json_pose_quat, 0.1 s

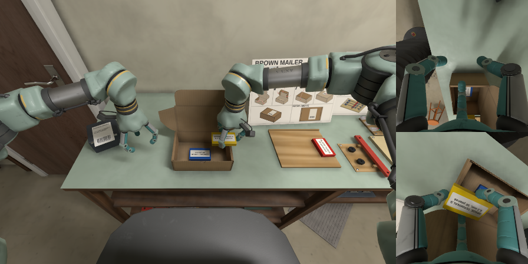R 501 -110 973, 0 0 -100, 4 100 0, 59, tips 0 -36 146, 32 19 146, -34 19 146. L 476 206 987, 0 1 -100, 87 50 1, 65, tips 0 40 147, 35 -20 147, -35 -20 147. Base. Head 0 49. Camera 105 1 1459, 66 0 -75, 0 -100 0
{"right": {"position": [0.501, -0.110, 0.973], "rotation": [0.000, -0.019, -1.000, 0.000], "gripper": 0.059, "thumb": [0.000, -0.036, 0.146], "index": [0.032, 0.019, 0.146], "middle": [-0.034, 0.019, 0.146]}, "left": {"position": [0.476, 0.206, 0.987], "rotation": [0.003, -0.501, -0.865, -0.005], "gripper": 0.065, "thumb": [0.000, 0.040, 0.147], "index": [0.035, -0.020, 0.147], "middle": [-0.035, -0.020, 0.147]}, "base": [0.000, 0.000, 0.000], "head": [0.001, 0.848]}

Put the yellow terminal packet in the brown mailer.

{"right": {"position": [0.501, -0.046, 0.963], "rotation": [0.001, -0.006, -1.000, 0.000], "gripper": 0.044, "thumb": [0.000, -0.028, 0.143], "index": [0.018, 0.015, 0.142], "middle": [-0.020, 0.012, 0.142]}, "left": {"middle": [-0.034, -0.020, 0.147]}}
